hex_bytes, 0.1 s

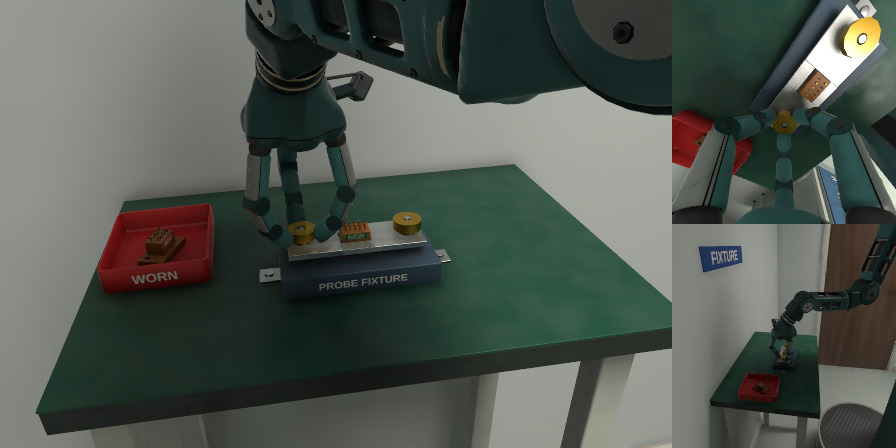R -46 266 486, 0 100 0, 26 0 -97, 25, tips 0 -20 154, 18 11 154, -18 11 154. Base. Camera 326, -2 48 88, 100 4 0

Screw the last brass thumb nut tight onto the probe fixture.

7FE80C7FF7EB809A6BF1080086D7D07677AC7B688F7A57A9800800800
